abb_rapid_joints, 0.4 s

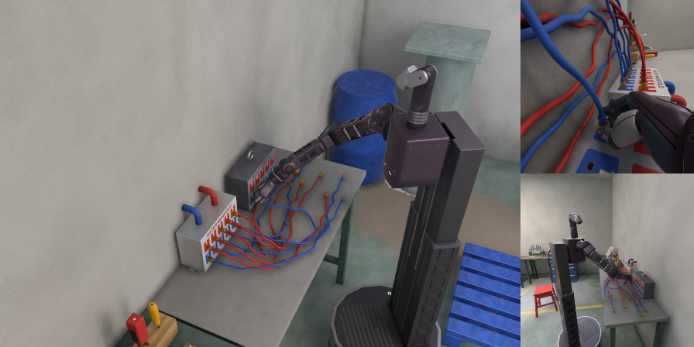R joints 32 45 -55 66 77 -13 -76, 573 -292 49, 58 -32 -75, 48 88 -1, 9, tips 14 34 102, 24 54 105, 6 57 106, -9 36 47, -18 35 42. Torso joints 815. Base. Camera 683 1366 1508, -6 -78 -62, -99 10 -3
MoveAbsJ [31.8,45.0,-55.3,65.7,76.7,-12.8,-76.3], vmax, fine, tool0;
g_MoveTo 9.0;
Set_thumb [14.3,34.2,101.8];
Set_index [24.5,54.1,105.3];
Set_middle [6.4,57.3,106.1];
Set_ring [-8.8,35.7,46.8];
Set_little [-18.1,34.8,42.5];
Set_torso [814.7];
Set_base [0.0,0.0,0.0];

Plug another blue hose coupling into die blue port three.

MoveAbsJ [25.2,45.9,-46.5,73.7,55.8,-16.4,-59.4], vmax, fine, tool0;
g_MoveTo 17.8;
Set_thumb [14.5,28.8,102.5];
Set_index [25.3,59.1,105.5];
Set_middle [6.6,62.4,106.7];
Set_ring [-8.9,35.9,46.6];
Set_little [-17.7,34.8,42.4];
Set_base [0.5,-0.4,-0.1];
